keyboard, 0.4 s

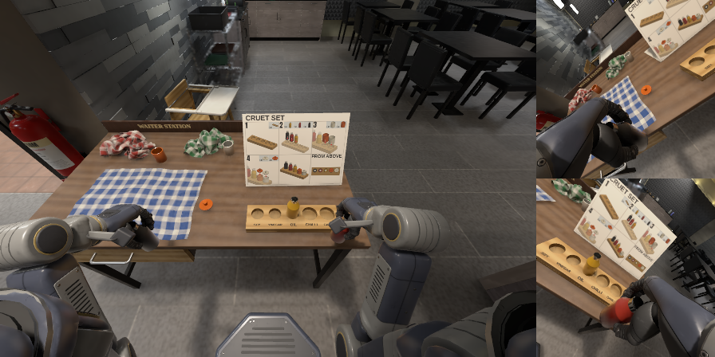R 211 486 251, 0 100 -1, 0 1 100, 35, tips 15 20 124, 24 72 126, 6 68 126, -10 43 56, -22 42 51. L -328 477 224, 0 100 -1, 0 -1 -100, 35, tips 15 -19 124, 24 -68 125, 6 -71 125, -10 -43 56, -22 -42 51. Base. Head 0 49. Camera 1460, 0 75 66, 100 0 0

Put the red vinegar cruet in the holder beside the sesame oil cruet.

R> a11 f1 w2 q1 x15 L> x14
